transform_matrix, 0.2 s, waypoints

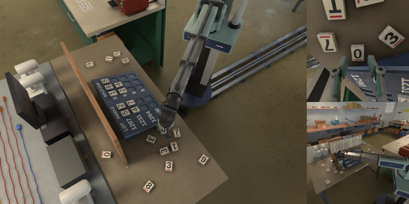R 818 32 56, -14 -11 -98, 61 -79 0, 46. Base. Camera 1271 192 1100, -47 -23 -85, -44 90 0
matrix: 0.781 0.608 -0.142 0.818 0.599 -0.794 -0.106 0.032 -0.177 -0.002 -0.984 0.056; gripper: 0.046
base: 0.000 0.000 0.000

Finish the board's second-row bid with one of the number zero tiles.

matrix: 0.781 0.608 -0.142 0.816 0.599 -0.794 -0.105 0.031 -0.177 -0.003 -0.984 0.047
